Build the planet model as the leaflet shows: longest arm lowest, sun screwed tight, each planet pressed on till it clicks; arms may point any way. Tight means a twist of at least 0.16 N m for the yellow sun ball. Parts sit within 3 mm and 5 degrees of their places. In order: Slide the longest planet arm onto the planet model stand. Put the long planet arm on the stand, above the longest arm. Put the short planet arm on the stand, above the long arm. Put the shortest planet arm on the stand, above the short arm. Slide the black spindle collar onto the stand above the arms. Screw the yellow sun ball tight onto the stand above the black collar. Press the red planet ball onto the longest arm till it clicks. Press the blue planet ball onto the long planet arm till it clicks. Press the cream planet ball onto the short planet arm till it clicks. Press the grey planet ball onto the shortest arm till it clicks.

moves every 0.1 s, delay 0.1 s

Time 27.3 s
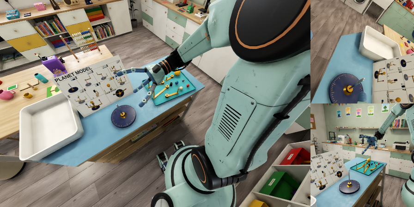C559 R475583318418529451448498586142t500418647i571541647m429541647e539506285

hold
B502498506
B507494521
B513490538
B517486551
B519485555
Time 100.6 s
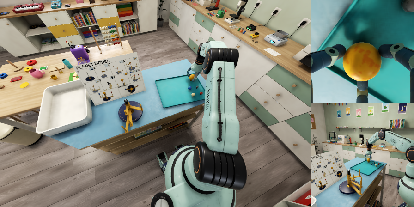C559 R580662417500600500410500457053t500466646i530517646m470517646e563564339

Ri486492495m513492495
R500496500
R500489500
R495485497500498500500m513493496
R487486491500495500500
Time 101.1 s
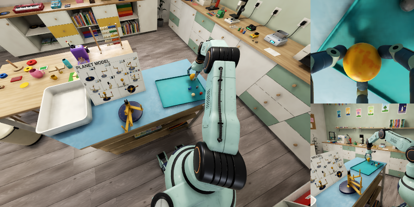C559 R580659417500600500410500457050t500467646i528517646m471517646e563563338

R477486486500492500500
R468486480499488500500
R461484476499485500500
R457483473500484500500
R456482472500484500500
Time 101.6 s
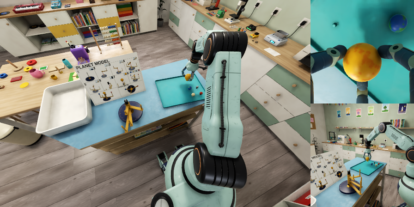C559 R564651407501600500421501439050t500467646i528517646m471517646e555547332

R456482472499484501500
R456483473499483501500
R456483473499483500500
R455482472499484500500
R455482473499484500500
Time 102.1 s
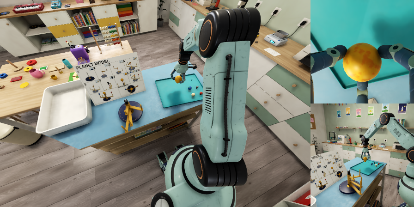C559 R540642391501600501444501417050t500467646i528517646m471517646e543530320

R456482473499483500500
R457483473499483501500
R456483473499484501500
R456482473499484500500
R456482473499484500500
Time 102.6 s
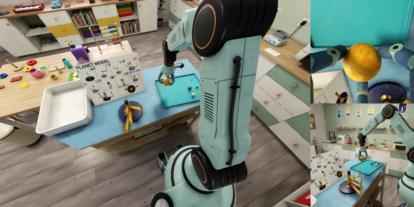C559 R515632376501600501473501404050t500467646i528517646m471517646e533520307

R456482473500483501500
R456483473500483501500
R456483473499484500500
R456483473499484500500
R456482474499484501500
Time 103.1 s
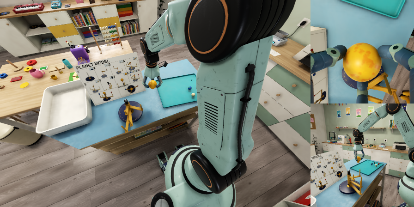C559 R491622360501600501504501400050t500467646i528517646m471517646e527514296

R457482473499484501500
R456482473500483500500
R456483474500484500500
R457483473499484501500
R462485476499485501500
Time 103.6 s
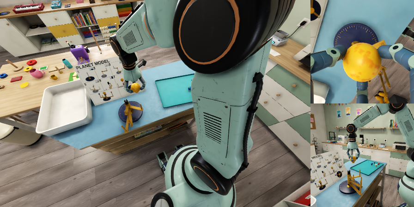C559 R467612345501600501535501406050t500467646i528517646m471517646e521511288

R467487480499488500500
R474490484499491500500
R482493489500493501500
R489496494500496501500
hold
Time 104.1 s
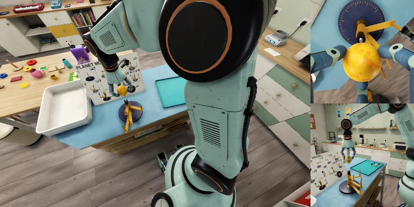C559 R452607336500600501552501415050t500467646i528517646m471517646e516512285

hold
hold
R500507500
R500515500
R500521500
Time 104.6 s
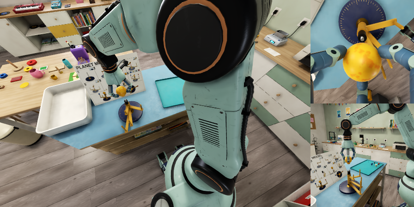C559 R452609335500600500553500415050t500467646i528517646m471517646e515512285

R500522500
R500520500500500501500
R500517500
R500512500
R501509500
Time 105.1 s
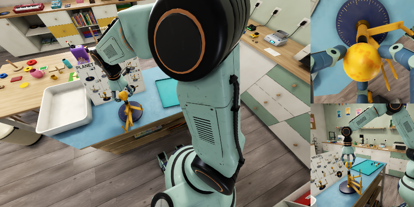C559 R452619335499600500553500415050t500467646i528517646m471517646e513515288

R501507500
R500506500
hold
hold
R500501500499515500500i488493496
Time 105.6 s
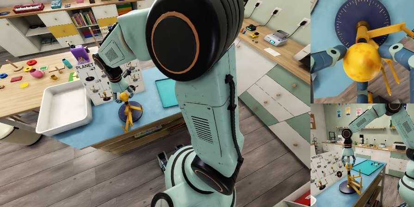C559 R452622335499600500553501415050t500467646i529516646m471517646e512515289

R500501500499532500500
R500501500500545500500t500509497i488494497m511493496
R500501500500552500500
R500501500500556500500
R500501500500557500500m510494497
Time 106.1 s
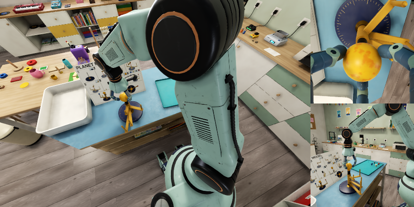C559 R452622336499600500483500401050t500467646i529516646m471517646e512515289

R499501499499557500500
R499501499499556500500
R500501500500556500500
R500501500500556500500
R500501500500557500500
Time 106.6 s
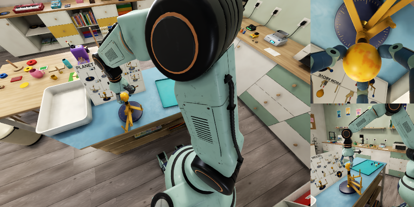C559 R452622335500600500405500468050t500467646i529516646m471517646e512516289

R500501500500557500500
R499501499500557500500
R499501499500556501500
R500501500500556501500
R500501500500557500500
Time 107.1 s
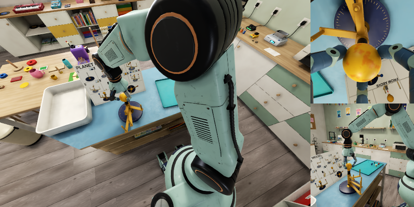C559 R452622335500600500427500568050t500467646i528516646m471517646e511516289

R499501500500556500500
R500501500500556500500
R500501500500557500500
R500501500500556500500
R500501499500556500500
